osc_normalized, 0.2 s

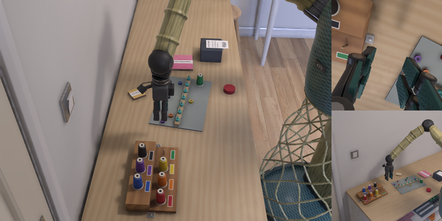R 763 -135 143, 1 0 -100, -36 -93 0, 44. Base. Camera 1066 863 1080, -23 -71 -67, -95 31 0

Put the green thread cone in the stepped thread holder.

[-0.199, -0.202, -0.026, 0.000, 0.000, 0.000, 0.21, 0.000, 0.000, 0.000]
